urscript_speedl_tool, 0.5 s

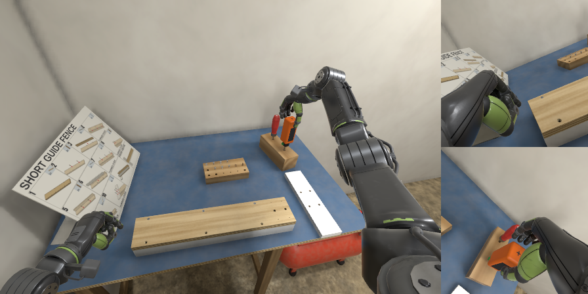R 269 424 694, 0 100 0, -39 -1 92, 60, tips 15 9 124, 21 84 125, 4 85 125, -12 85 121, -28 87 109. L -287 540 311, 28 83 48, 16 46 -88, 0, tips 21 -44 80, 17 -48 124, 6 -44 75, -10 -40 66, -22 -38 59. Base. Camera 1448, 0 63 78, 100 0 0

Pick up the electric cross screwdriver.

speedl(in_tool([-0.001, 0.001, 0.106, 0.00, 0.00, 0.00]), a=5) # right
rq_move(95) # right
set_thumb([0.000, 0.000, 0.000]) # right
set_index([0.000, 0.000, 0.000]) # right
set_middle([0.000, 0.000, 0.000]) # right
set_ring([0.000, 0.000, 0.000]) # right
set_little([0.000, 0.000, 0.000]) # right
speedl(in_tool([0.000, 0.000, 0.000, 0.00, 0.00, 0.00]), a=5) # left
rq_move(255) # left
set_thumb([0.000, 0.000, 0.000]) # left
set_index([0.000, 0.000, 0.000]) # left
set_middle([0.000, 0.000, 0.000]) # left
set_ring([0.000, 0.000, 0.000]) # left
set_little([0.000, 0.000, 0.000]) # left
set_base([0.000, 0.000, 0.000])
